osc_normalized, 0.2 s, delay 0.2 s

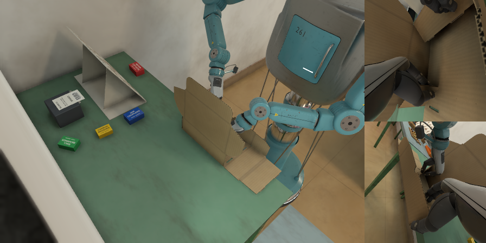R 410 -136 50, 21 4 -98, 57 81 16, 61, tips 15 9 124, 21 85 125, 5 86 125. L 502 49 24, 23 27 -93, -79 61 -2, 0, tips 15 -29 123, 20 -41 122, 4 -42 123. Base. Camera 961 472 849, -37 -56 -74, -85 53 2

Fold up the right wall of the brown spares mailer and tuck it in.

[0.066, -0.014, -0.001, -0.034, -0.121, 0.226, -0.29, 0.000, 0.000, 0.000, 0.000, 0.000, 0.000, 0.000, 0.000, 0.000, 0.000, 0.000, 0.000, 0.000, 0.000, 0.000, 1.00, 0.000, 0.000, 0.000, 0.000, 0.000, 0.000, 0.000, 0.000, 0.000, 0.000, 0.000, 0.000]
